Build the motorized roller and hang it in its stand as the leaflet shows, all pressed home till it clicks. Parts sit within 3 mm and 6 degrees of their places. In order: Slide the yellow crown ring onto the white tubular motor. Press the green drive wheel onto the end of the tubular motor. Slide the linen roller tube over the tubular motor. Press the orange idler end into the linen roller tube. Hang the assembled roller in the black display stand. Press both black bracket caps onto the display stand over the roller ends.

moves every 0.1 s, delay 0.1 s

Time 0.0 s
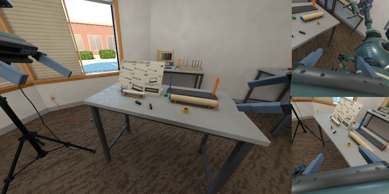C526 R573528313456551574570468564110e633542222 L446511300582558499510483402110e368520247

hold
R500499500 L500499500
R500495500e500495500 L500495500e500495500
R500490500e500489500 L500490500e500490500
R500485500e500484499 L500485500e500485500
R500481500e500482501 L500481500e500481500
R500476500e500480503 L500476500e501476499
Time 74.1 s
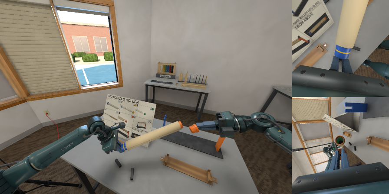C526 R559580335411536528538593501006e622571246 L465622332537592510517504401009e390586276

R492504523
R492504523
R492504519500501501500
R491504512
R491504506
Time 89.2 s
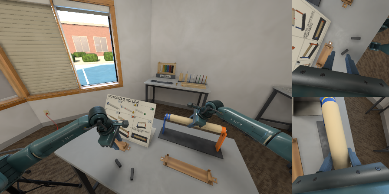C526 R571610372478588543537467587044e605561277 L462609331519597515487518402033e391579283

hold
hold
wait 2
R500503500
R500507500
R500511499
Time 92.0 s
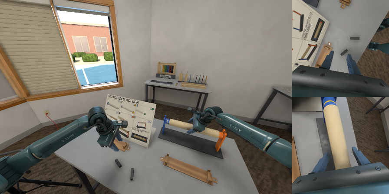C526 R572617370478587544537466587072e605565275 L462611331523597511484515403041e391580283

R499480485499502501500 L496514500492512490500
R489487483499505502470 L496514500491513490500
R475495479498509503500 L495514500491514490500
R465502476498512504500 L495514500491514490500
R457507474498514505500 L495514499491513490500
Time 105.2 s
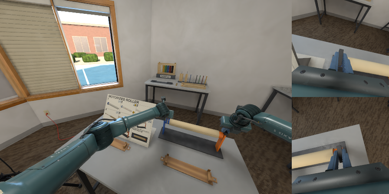C526 R616608353517590539592500460012e622555258 L532606389527568568593501463013e456568310

R500496501
L500504501
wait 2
R500496501 L499499500
L498495497
L495492490
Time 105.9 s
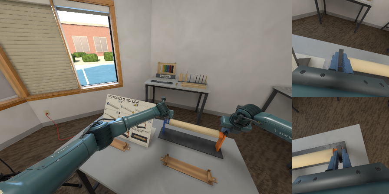C526 R616608352517591539592500460012e622555257 L532605389527569568593501463013e455568310

L492493483499500500500
L491496483
L493498486
L496500491
L498501495
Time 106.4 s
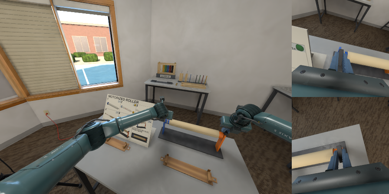C526 R616608352517591539592500460012e622555257 L529603382527569567593501463013e448569310

L499500498
hold
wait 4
L500500499
L499499498
L498498497
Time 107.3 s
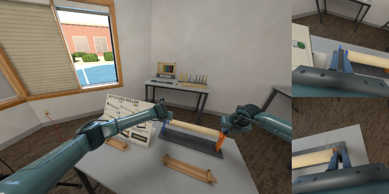C526 R616608352517591539592500460012e622555257 L529603381527569567593501463013e447570310

L497498497
hold
hold
hold
L502500506
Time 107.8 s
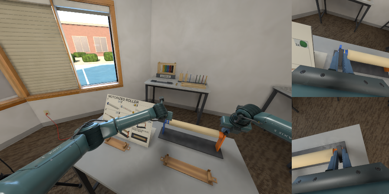C526 R616608352517591539592500460012e622555257 L528602380526569567593501463013e446570310

L504501512
L506502516501500500500
L506504517
L504506513
L503506507
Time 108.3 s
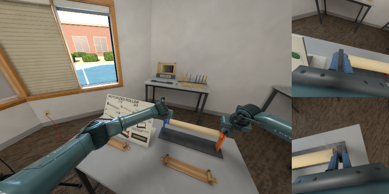C526 R616608352517591539592500460012e622555257 L530604387526569568593501463013e451568310

L501507503
L500507501
L499506500
L499504499
hold
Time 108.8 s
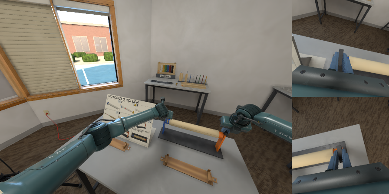C526 R616608352517591539592500460012e622555257 L531607388527568568593501463013e454569310

L499501499
hold
hold
L500502500499500501500
R500497501 L500505500
L500507501499500501500
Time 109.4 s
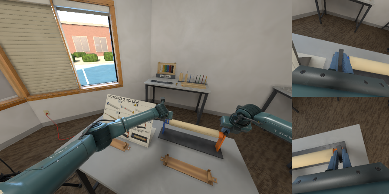C526 R616608352517591539592500460012e622555257 L531607389526569568593501463013e454569309

R500498501 L500510501498500501500
R500499501 L500513502497500501500
R500500501 L500517503497500501500
L500519504497500501500
R500501501 L500521504
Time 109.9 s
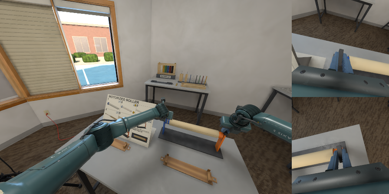C526 R616608353517590539592500460012e622555259 L532608390526570567593502462013e456569310

hold
hold
L501516504
L500512503498500501500
R500501501 L500507502499500501500
L500502501
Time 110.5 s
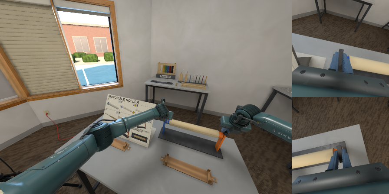C526 R616608353517590539592500460012e622555259 L531608389526569567593502462013e456569310

L501498500500500500500
L501495500
hold
hold
R500501501500500500525 L500497499501500500525
L500499499
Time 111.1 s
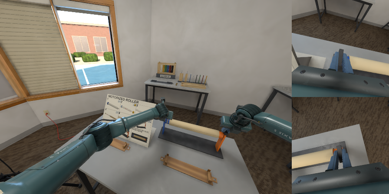C526 R616607352517591539592500460012e622555257 L531608389526570567593501463013e455569309

L499504499499500501500
hold
hold
hold
hold
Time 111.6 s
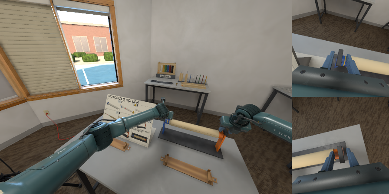C526 R616608353517591539592500460037e622555258 L531607389526569567593502462038e455569310

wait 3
R501500499
hold
R500500499
hold
hold
R500493500 L499494499
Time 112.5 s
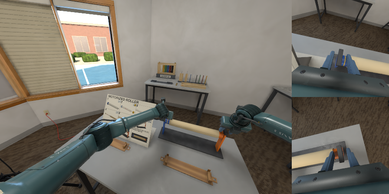C526 R616608352517591539592500460037e622555257 L531608388526570567593502462038e455569310

R500486499 L499488498
R498481496 L497482495
R495482490 L495481489
R491483479 L490482477
R486486466 L486486466
